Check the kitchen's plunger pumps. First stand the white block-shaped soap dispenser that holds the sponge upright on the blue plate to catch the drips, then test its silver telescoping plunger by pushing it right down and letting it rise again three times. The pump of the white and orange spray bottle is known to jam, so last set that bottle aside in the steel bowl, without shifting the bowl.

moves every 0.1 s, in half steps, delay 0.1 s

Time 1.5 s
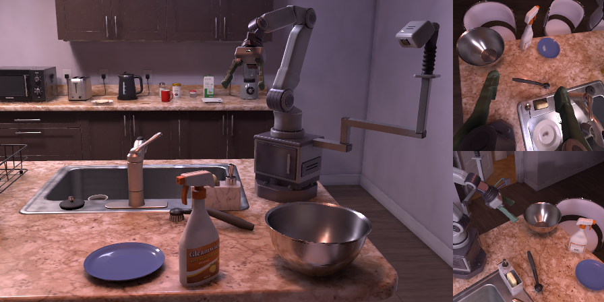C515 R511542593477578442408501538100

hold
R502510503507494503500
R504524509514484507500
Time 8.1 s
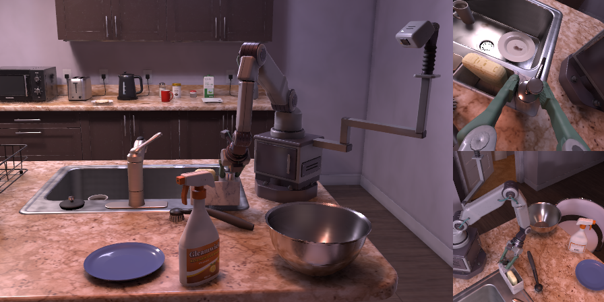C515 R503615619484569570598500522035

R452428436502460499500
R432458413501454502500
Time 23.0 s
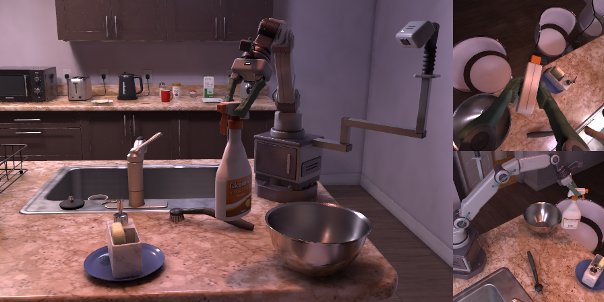C515 R504546504462578451420500561023

R604496525502480499500
R616496528500478500500
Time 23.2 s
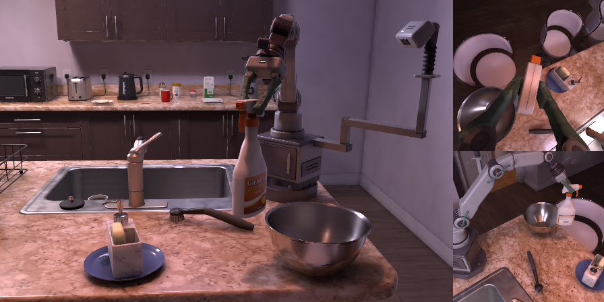C515 R517545507467579448416500554023

R622496531500478500500
R619500530502478499500
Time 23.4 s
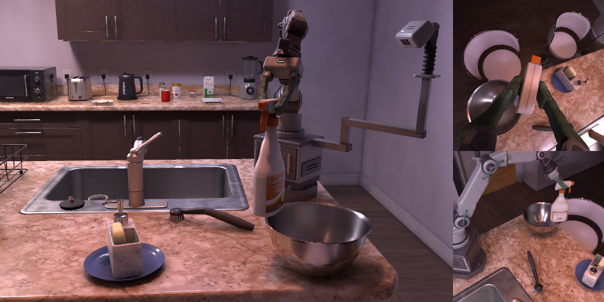C515 R530546510471578445411500546023

R613524527502480499500
R601550523500480500500
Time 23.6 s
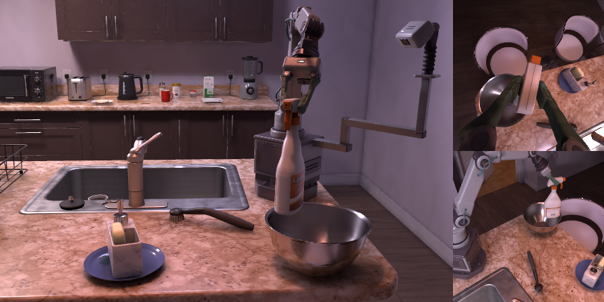C515 R543546513476579443408500539023

R566570517502484499500
R534578509502488499500
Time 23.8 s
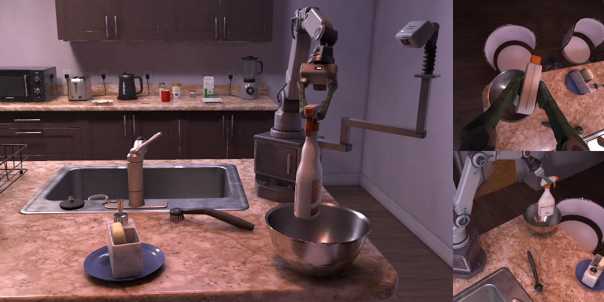C515 R551551514479578441406500534023

R511564502503492501500
R504540502
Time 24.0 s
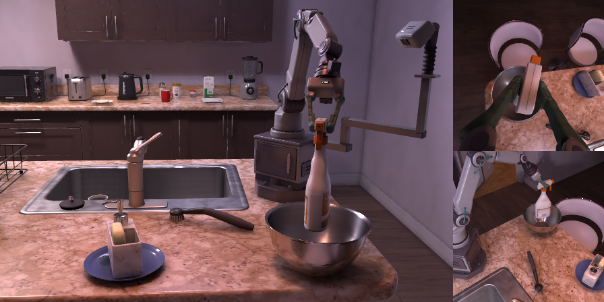C515 R555560515482578440404500529023

R498516501
hold
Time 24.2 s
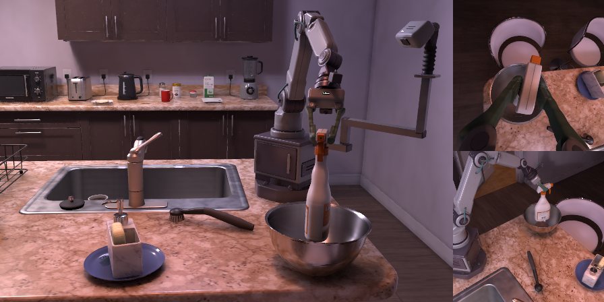C515 R556566516483579441404500527023

hold
hold
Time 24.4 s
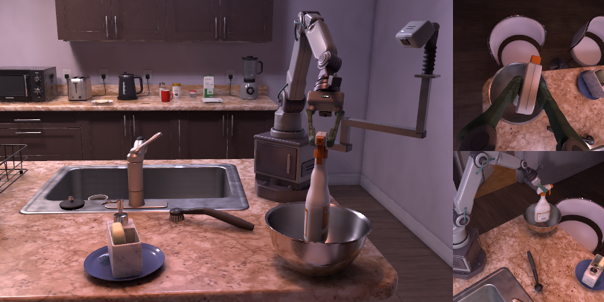C515 R555566516483579441404500528023

hold
hold
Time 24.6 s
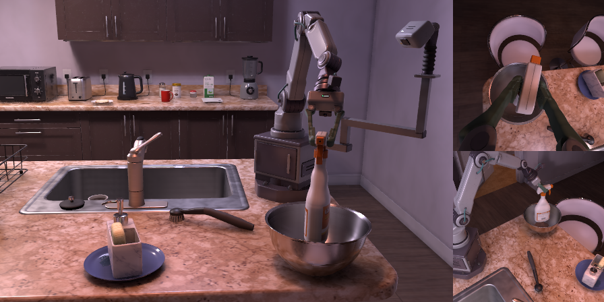C515 R555566516483579441404500528023

R502524499
R501554497500502500500
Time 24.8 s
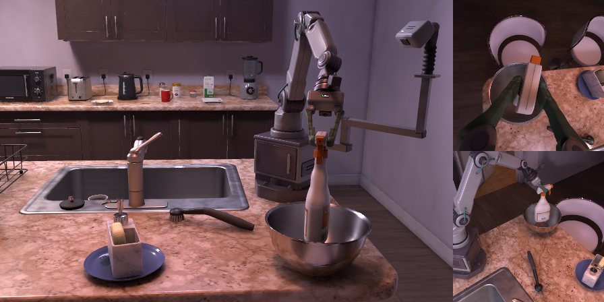C515 R555567515483579441404500528023

R499574498
R499572498
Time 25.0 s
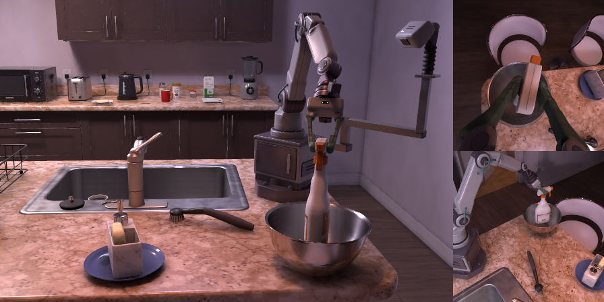C515 R555572515482578441404500528023

R500554500
R501532502502498499500
